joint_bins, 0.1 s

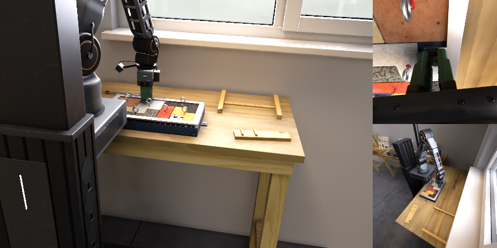R joints 20 25 132 0 23 -118, 371 -116 64, 0 0 -100, 99 14 0, 12. Torso joints 515. Base. Camera -794 -443 497, 90 14 -41, 17 -99 4

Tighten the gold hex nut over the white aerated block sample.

128 128 128 128 128 170 0 128 128 128 128
